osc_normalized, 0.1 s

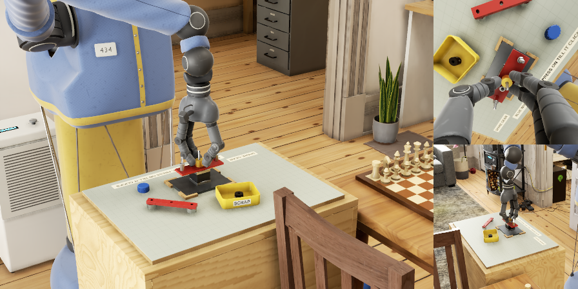R 703 -1 90, 1 -1 -100, -88 -48 0, 13, tips 0 -20 176, 15 16 178, -15 17 178. Camera 2249 -754 894, -81 42 -41, 47 88 -1

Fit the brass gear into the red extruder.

[0.000, -0.001, 0.058, 0.000, 0.000, 0.000, 0.77, 0.000, -0.016, 0.001, 0.000, 0.029, 0.000, 0.000, 0.027, 0.001]
